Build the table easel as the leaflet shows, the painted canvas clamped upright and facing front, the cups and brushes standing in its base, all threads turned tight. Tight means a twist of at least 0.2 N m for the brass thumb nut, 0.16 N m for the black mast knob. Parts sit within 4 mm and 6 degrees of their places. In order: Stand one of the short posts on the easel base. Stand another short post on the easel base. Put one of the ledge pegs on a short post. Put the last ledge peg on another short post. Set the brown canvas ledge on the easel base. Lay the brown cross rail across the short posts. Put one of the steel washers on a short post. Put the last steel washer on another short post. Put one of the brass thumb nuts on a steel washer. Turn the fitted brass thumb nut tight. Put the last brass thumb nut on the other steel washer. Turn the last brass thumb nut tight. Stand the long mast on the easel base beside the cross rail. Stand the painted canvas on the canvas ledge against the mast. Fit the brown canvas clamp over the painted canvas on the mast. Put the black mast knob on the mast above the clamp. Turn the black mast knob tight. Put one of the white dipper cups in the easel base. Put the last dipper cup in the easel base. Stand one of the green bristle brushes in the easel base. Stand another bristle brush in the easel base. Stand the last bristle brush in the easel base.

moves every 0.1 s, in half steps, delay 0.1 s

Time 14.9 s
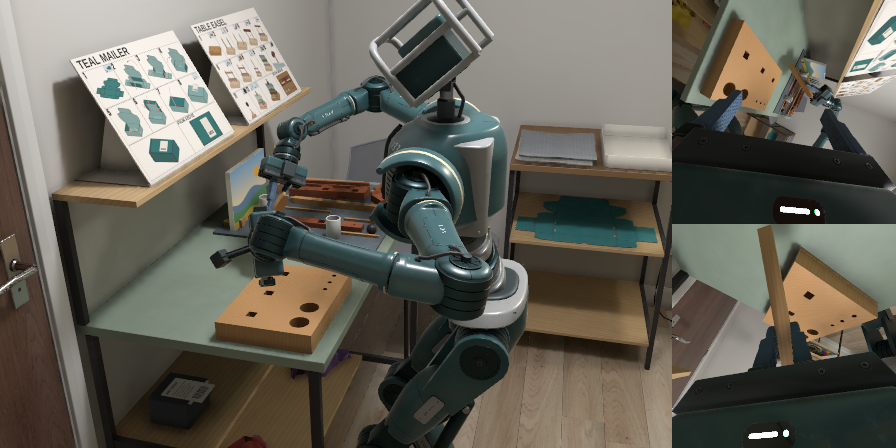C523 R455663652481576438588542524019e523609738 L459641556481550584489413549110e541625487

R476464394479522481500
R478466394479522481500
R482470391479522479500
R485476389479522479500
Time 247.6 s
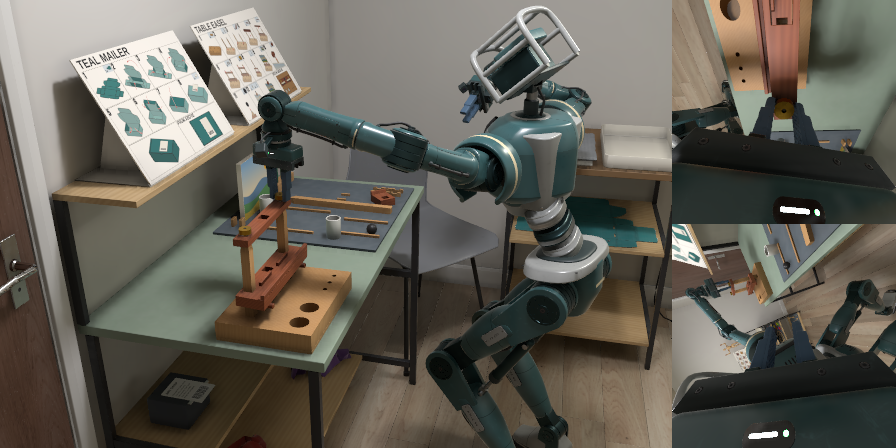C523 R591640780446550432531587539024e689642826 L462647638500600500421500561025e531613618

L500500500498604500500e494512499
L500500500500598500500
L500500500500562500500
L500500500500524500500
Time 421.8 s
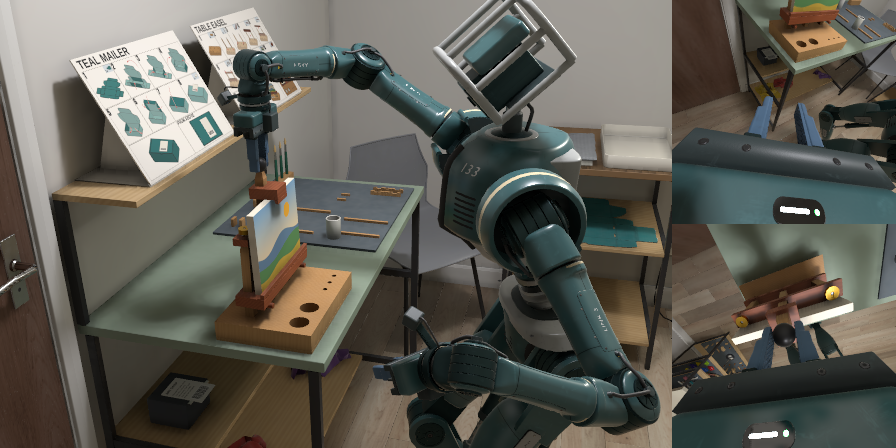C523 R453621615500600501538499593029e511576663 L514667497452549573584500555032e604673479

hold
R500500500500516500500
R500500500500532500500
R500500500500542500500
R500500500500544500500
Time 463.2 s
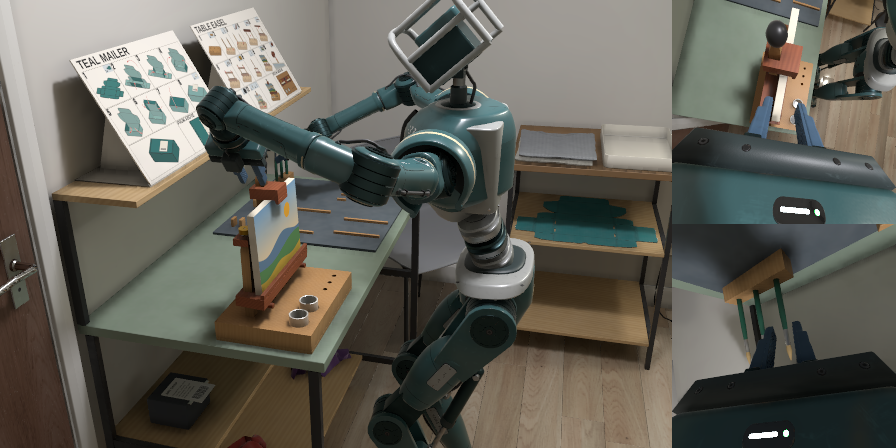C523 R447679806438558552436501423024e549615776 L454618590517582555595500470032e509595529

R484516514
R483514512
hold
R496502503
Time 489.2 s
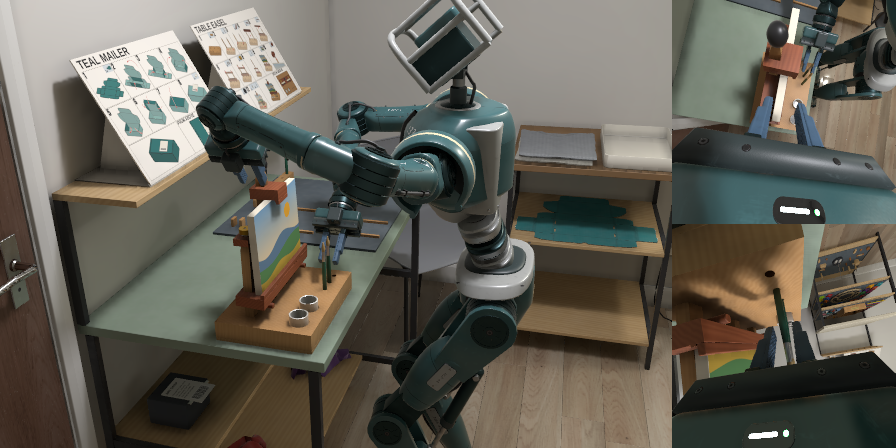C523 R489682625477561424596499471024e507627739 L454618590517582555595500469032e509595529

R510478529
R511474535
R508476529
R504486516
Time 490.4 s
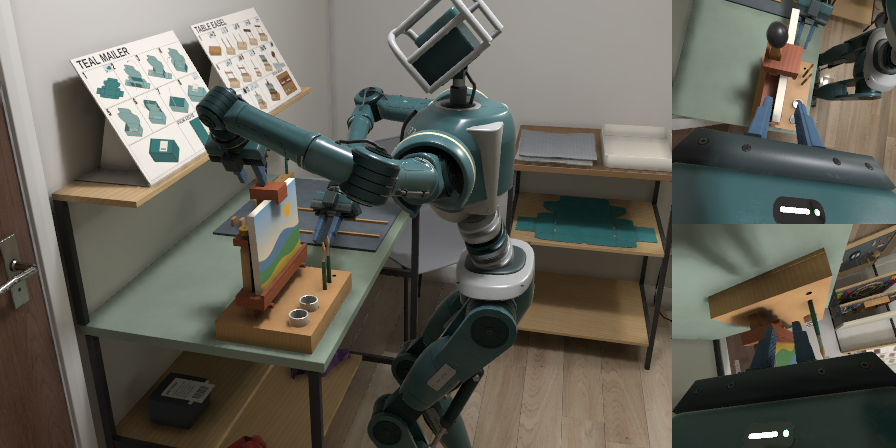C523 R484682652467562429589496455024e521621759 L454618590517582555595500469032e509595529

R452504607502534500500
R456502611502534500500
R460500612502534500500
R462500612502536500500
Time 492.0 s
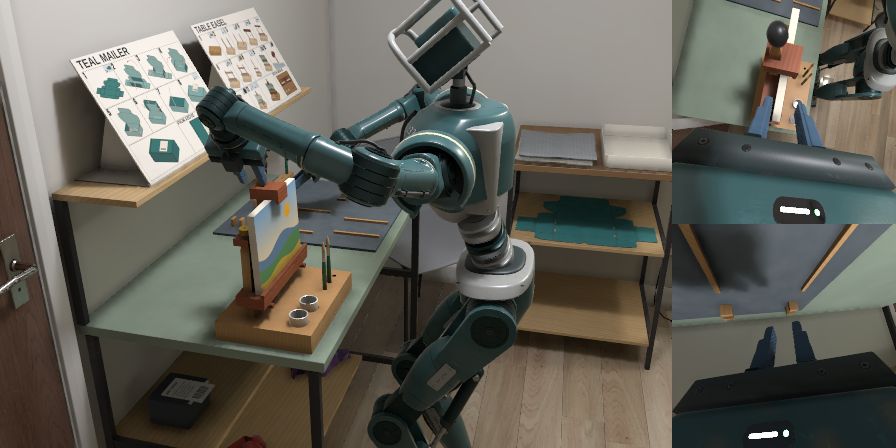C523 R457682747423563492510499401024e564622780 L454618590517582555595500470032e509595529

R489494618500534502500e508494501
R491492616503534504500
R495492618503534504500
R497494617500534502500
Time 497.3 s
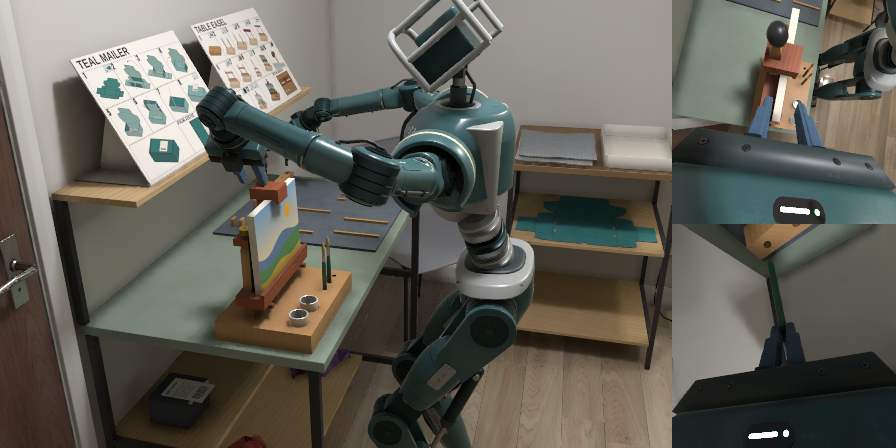C523 R449668831437558552436501423008e553620778 L454618590518582555595500469032e509595529

R500494405500470502500
R498494381498464502500
R496500379498464500500
R494504380498464498500e523492505 Le500502500
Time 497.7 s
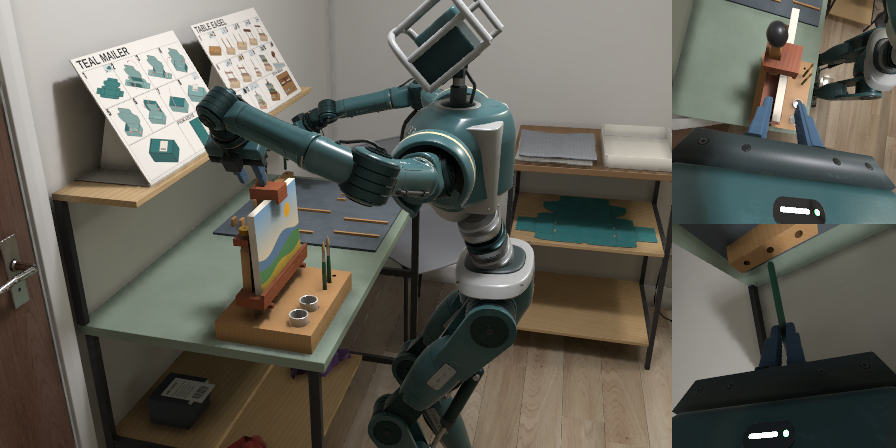C523 R449667815429557541450500414008e561620780 L454618590518582555595500469032e509595529

R496506381500466498500
R498508381500466498500
R500508381498466498500
R504506380498466498500
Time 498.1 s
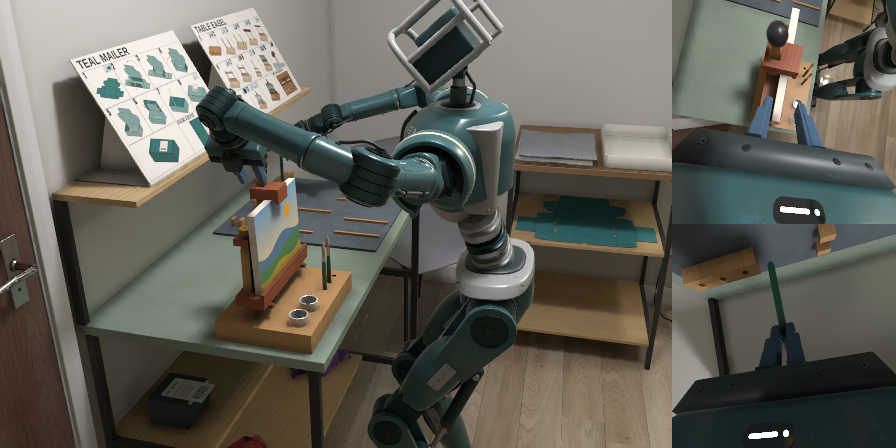C523 R449668790422558522473500404008e565619780 L454618590518582555595500469032e509595529

R506506380500468498500
R508506380500468498500
R508504380498468500500e492492497
R511502382498468500500
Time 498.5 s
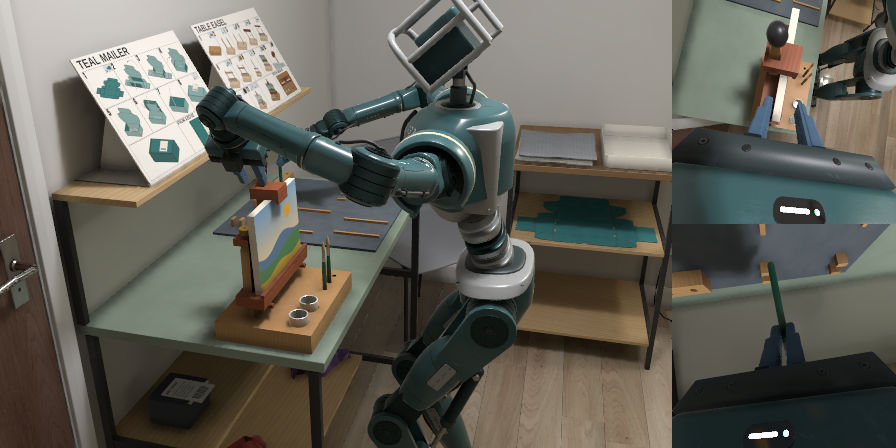C523 R450670765420560503496499400008e565619780 L454618590518582555595500469032e509595529

R515502383500468498500
R517502383498466498500
R519502383498466500500
R521502382500468500500
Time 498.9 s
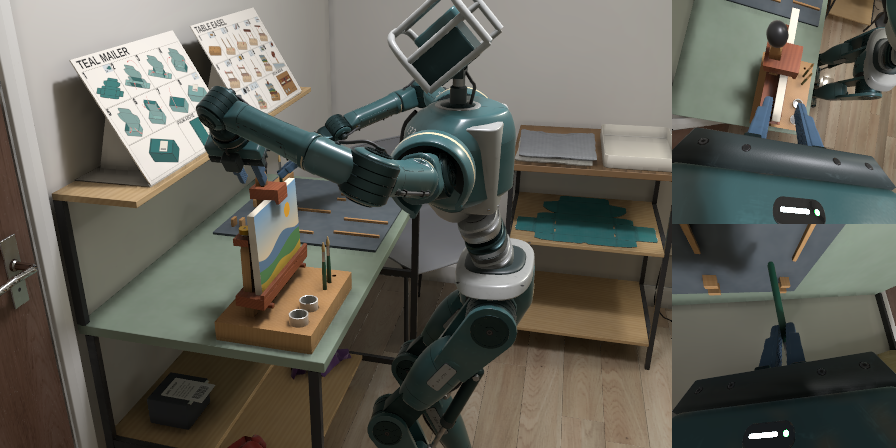C523 R453670740422560483520498402008e562618780 L454618590518582555595500469032e509595529

R523500384500468498500
R525500386500468498500e460488489
R527498385498466500500
R531498383498466500500
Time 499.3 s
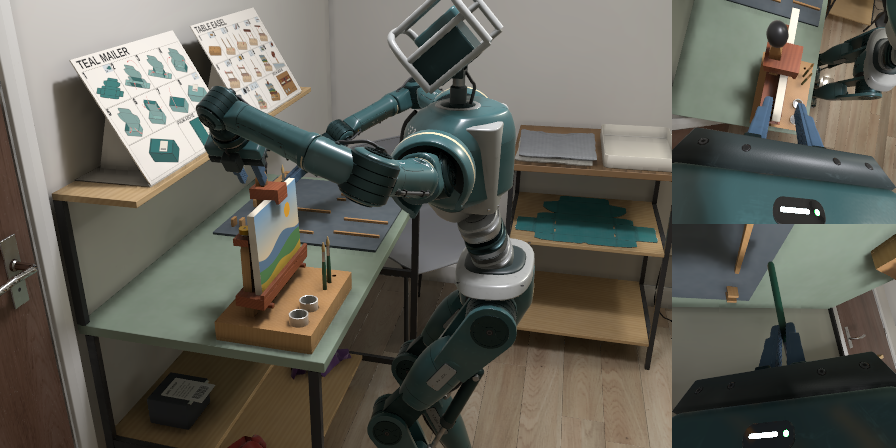C523 R457670715428560465542497409008e555618778 L454618590517582555595500470032e509595528

R533500385498466498500
R533496387500468498500
R535496386500466500500
R537496386498466500500e442490469
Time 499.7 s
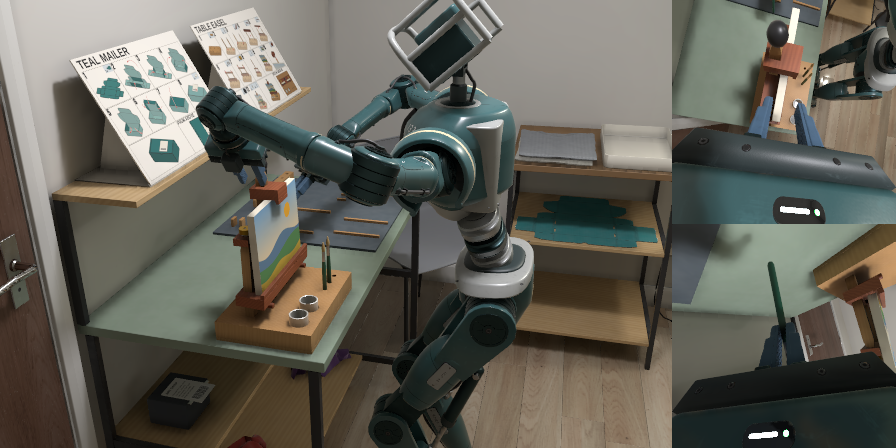C523 R464669691439560448563496422008e545617775 L454619590517582555595500470032e509595528

R540496388498466500500
R542494392500466500500
R548490393500466500500
R555490398498468500500
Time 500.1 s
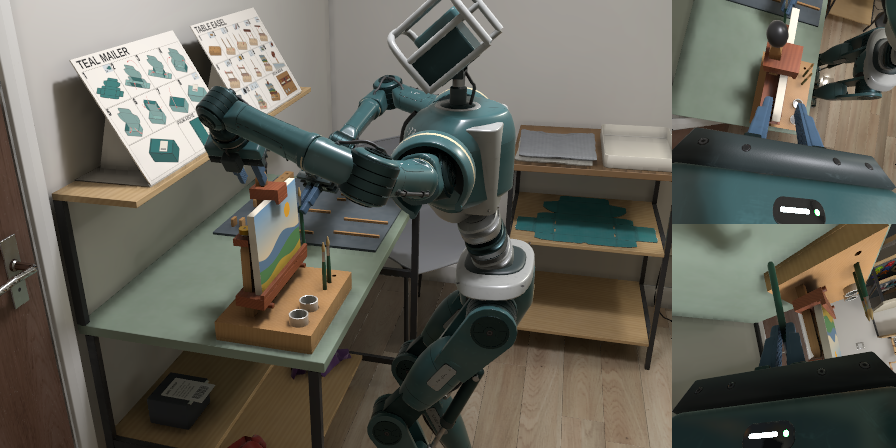C523 R472668667454559434580496440008e532615767 L454618590518582554595500469032e509595529

R562490401498470502500
R564492401499470504500
R558496406499472506500
R543508430501480506500
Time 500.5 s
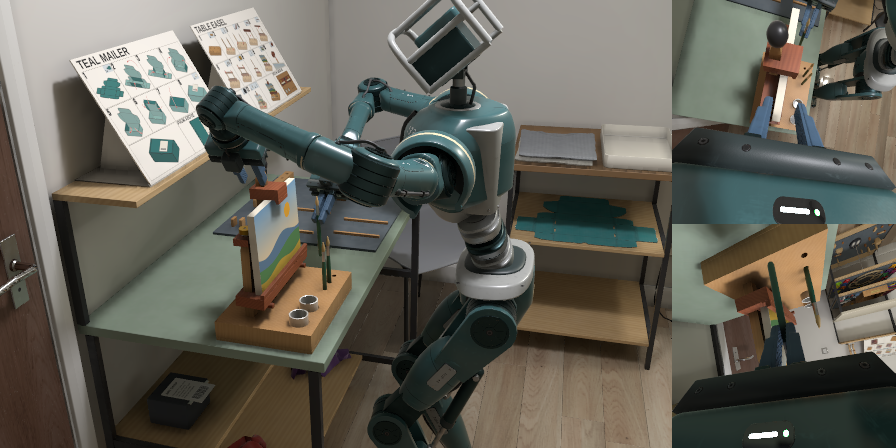C523 R485666645469558425592497460008e520615757 L454618590517582554595500469032e509595529

R527518458501488504500
R514518480
R507512489498498500500
R503506494500498500500
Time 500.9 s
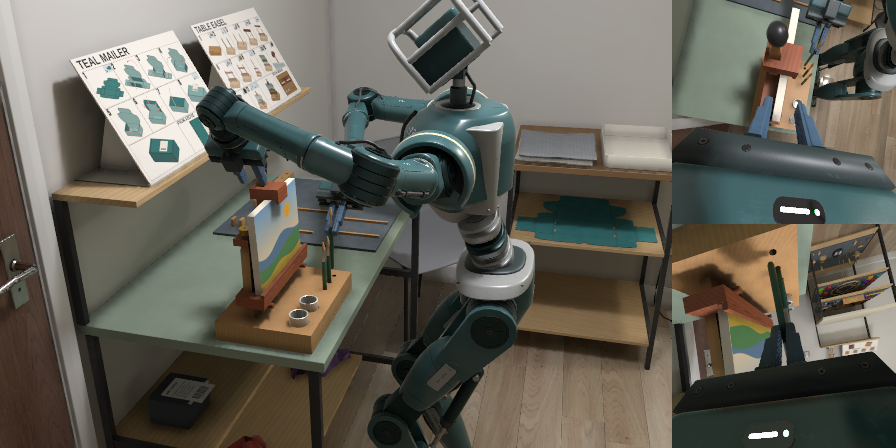C523 R491669634476558422595499470008e514620750 L454618590518582554595500469032e509595529

R501504496
hold
hold
hold
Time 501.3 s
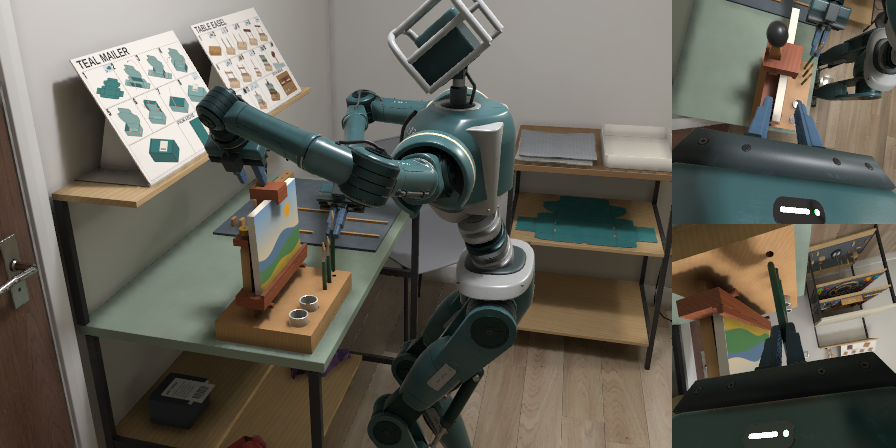C523 R492670633476558422596499471008e514621749 L454618590518582555595500469032e509595529

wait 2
R500502500
R502506500502500500500
R502510500502500498500
R502512500502498498500
R500512500502498498500
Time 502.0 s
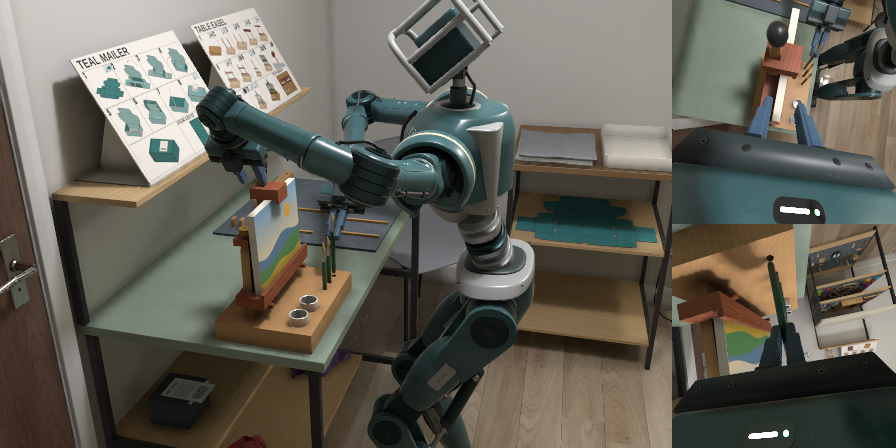C523 R492671633477558422596499471008e513622749 L454618590517582555595500469032e509596529

R500510498
R500510498
R500512500
R500512502
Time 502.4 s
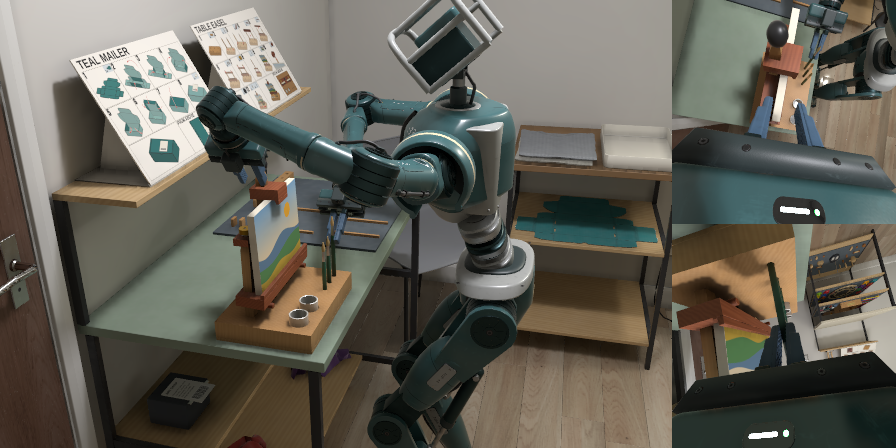C523 R492673633478559422596498472008e513622749 L454618590517582555595500469032e509596529

R500510500
R500510500
R500512500
R500512500
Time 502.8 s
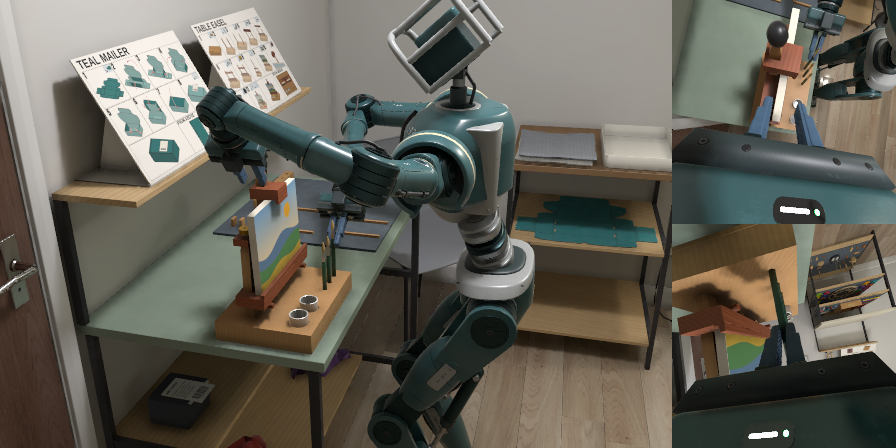C523 R492676633478559422596498472008e513624749 L454618590517582555595500469032e509596529

R500510500
R500510500
R500510500
R500512500
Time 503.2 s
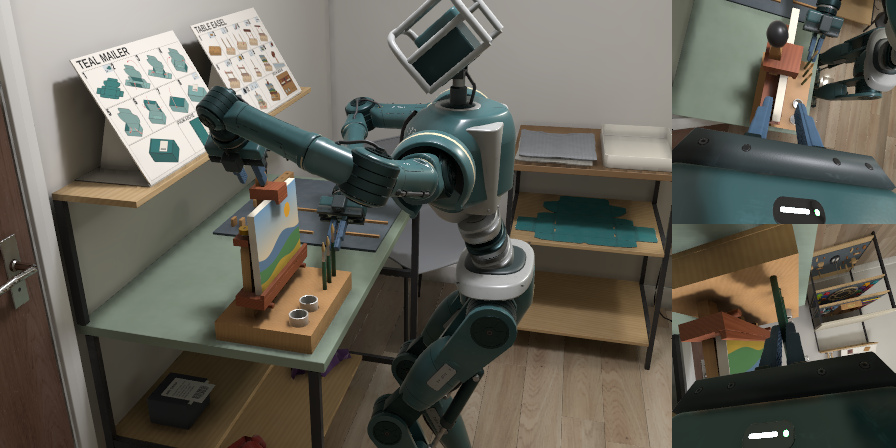C523 R492678633478559422596498472008e513626748 L454618590517582555595500469032e509596529

R500512500
R500510500
R500510500
R500510500
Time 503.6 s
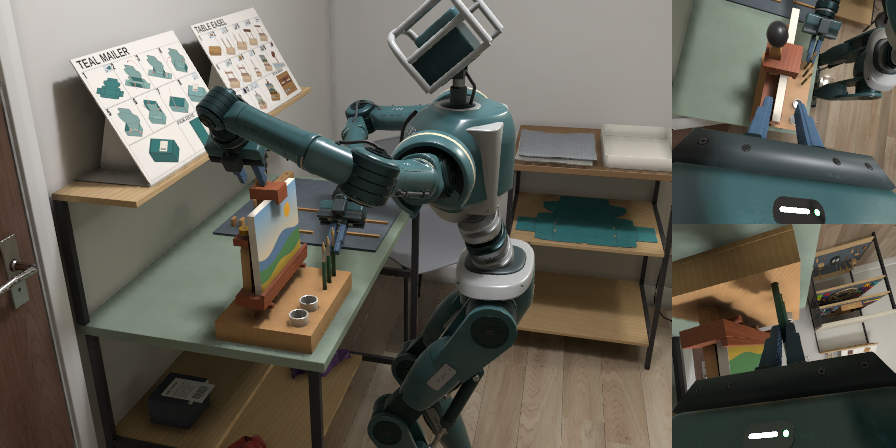C523 R492680633478559422596498472008e513628748 L454618590517582555595500469032e509596529

R500510500
R500508500
hold
hold
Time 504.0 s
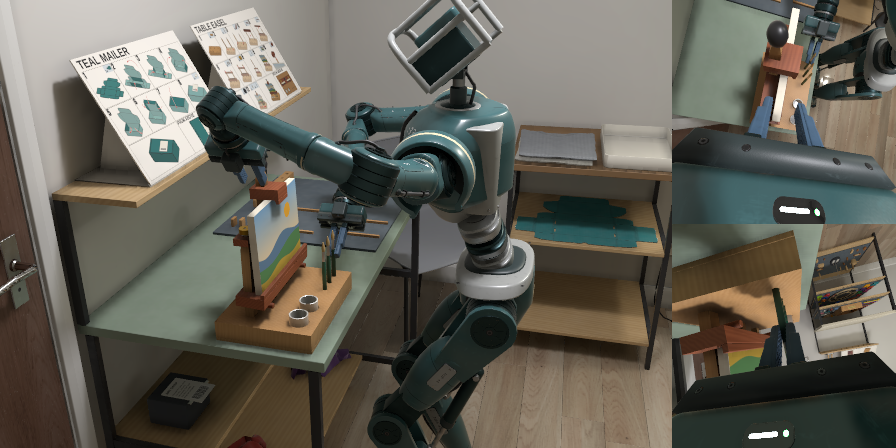C523 R492682633478559422596498472008e513630748 L454618590517582555595500469032e509596529

R498502500502502500516
hold
R500500500500500500500
hold
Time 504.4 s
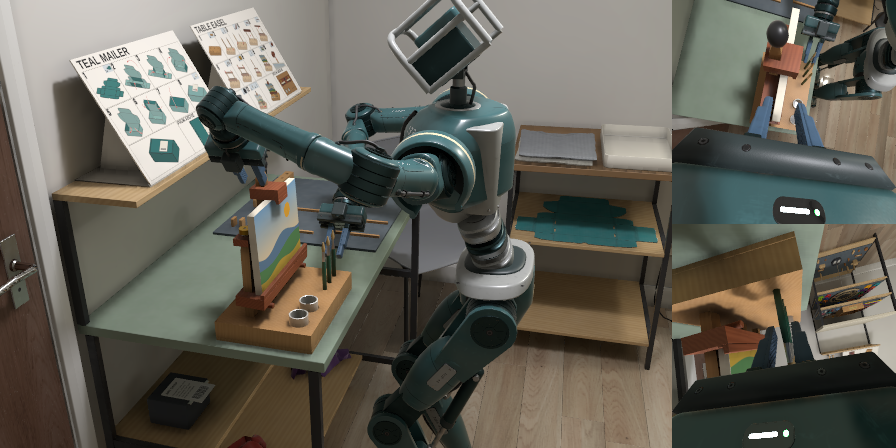C523 R492682633477560423596499471024e513630748 L454618590518582555595500469032e509596529

R501498504
R504488514
R507478525
R510474533e518462530
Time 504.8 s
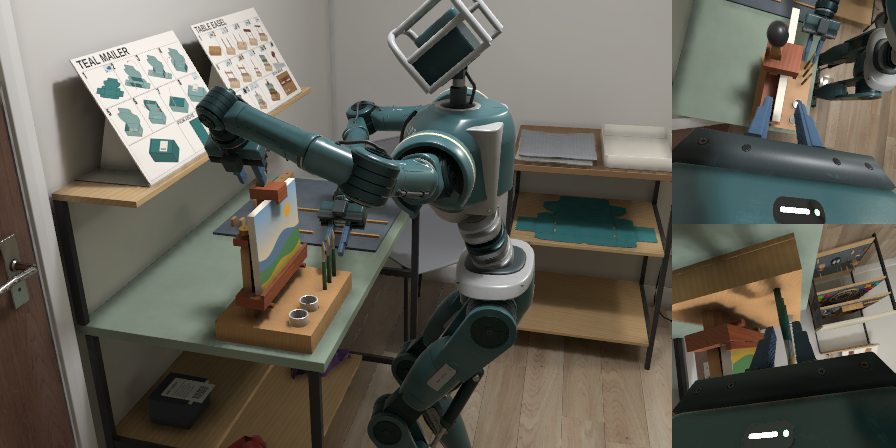C523 R493681635478559423596499471024e514629749 L453618590518582555595500470032e509596529

R510476531e518460528
R507486519
hold
hold
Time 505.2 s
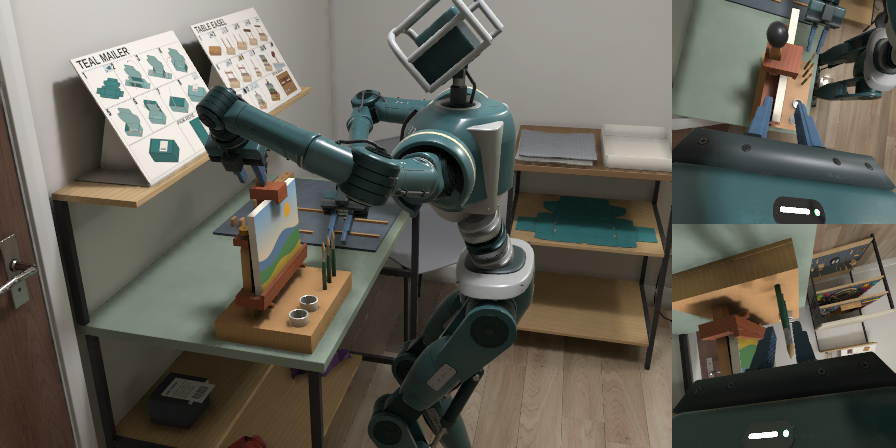C523 R494677641478559423596498471024e517623754 L454618590517582555595500469032e509595529

R498500500
hold
R501496504500500500536
R506472517
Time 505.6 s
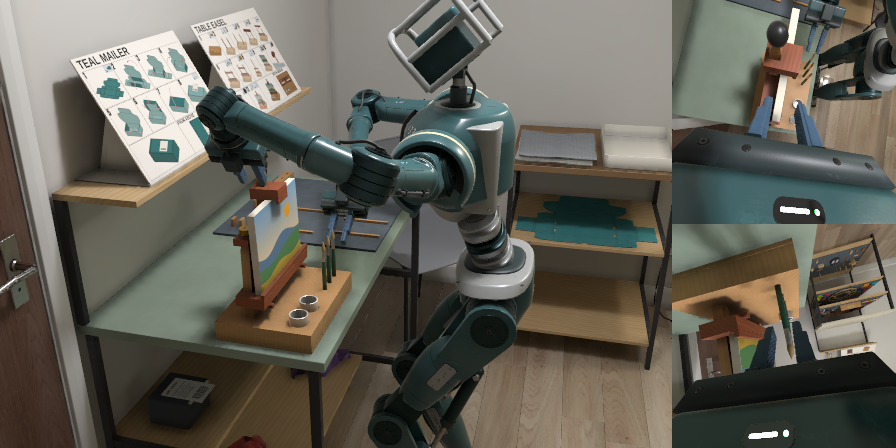C523 R494677641478559423596498471024e517622754 L454618590518582555595500469032e509595529

R511444535
R514430545
R514434543
R507458525e532432514
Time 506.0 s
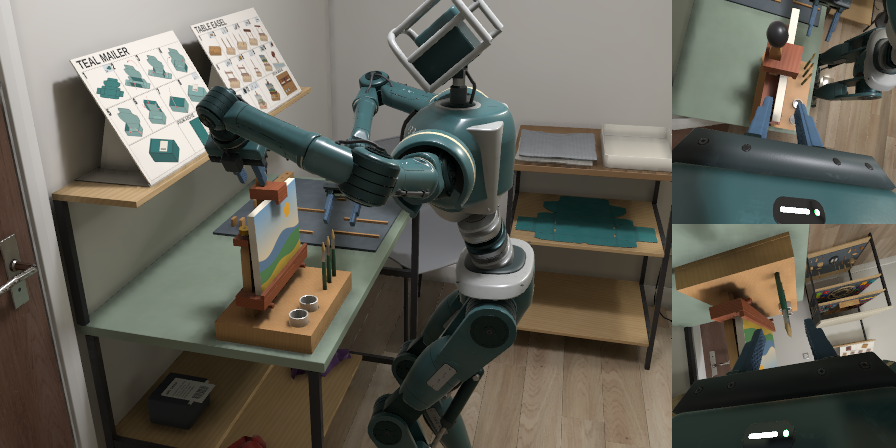C523 R496665648477559423596498471059e523610759 L454618590518582555595500469032e509595529

R503484508e512468502
Re500492498
hold
hold
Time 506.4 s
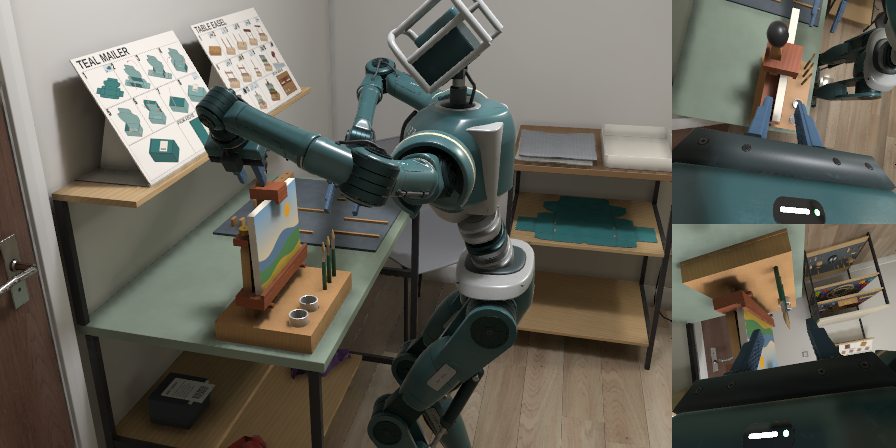C523 R497662650477559423596498471060e527601761 L453618590518582555595500469032e509595529

hold
hold
hold
hold
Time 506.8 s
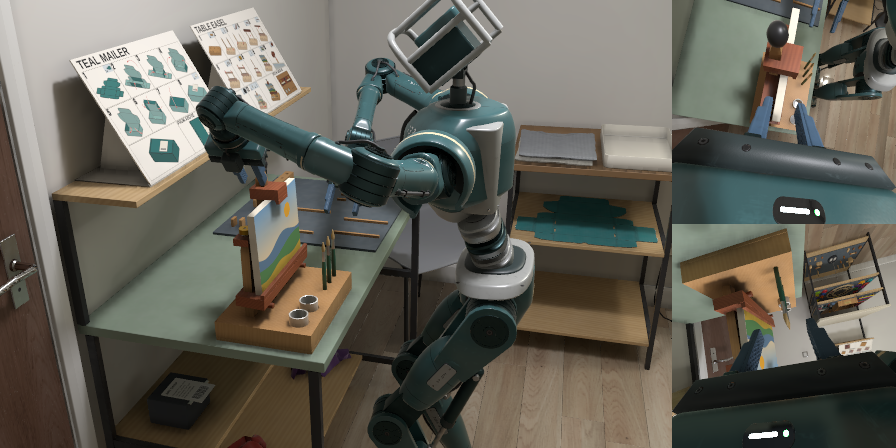C523 R497662650478559423596498471060e527601761 L454618590517582555595500469032e509595529

hold
hold
hold
hold
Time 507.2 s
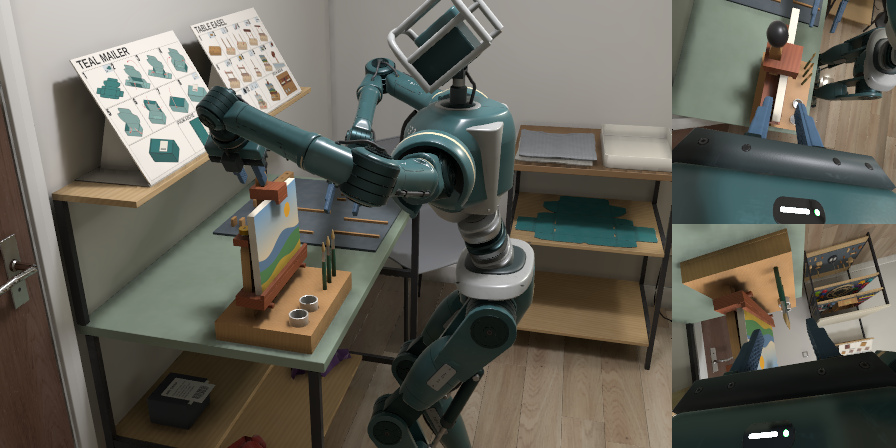C523 R497662650478559423596498471060e527601761 L454618590518582555595500469032e509595529

done
